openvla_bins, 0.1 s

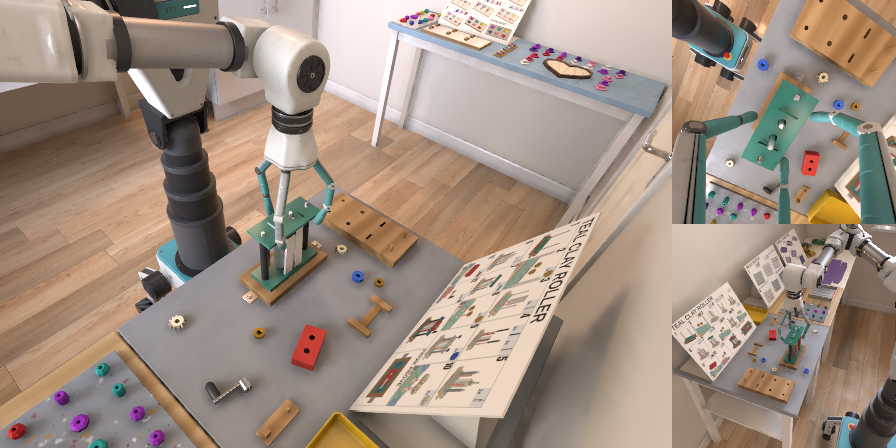R -84 0 704, -10 72 68, 77 49 -41, 90, tips 0 -52 200, 44 26 199, -44 26 200. Base. Camera 637, 10 -72 -69

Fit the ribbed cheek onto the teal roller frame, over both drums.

129 123 123 128 128 128 131 128 128 128 129 127 129 128 128 128 128 128 128
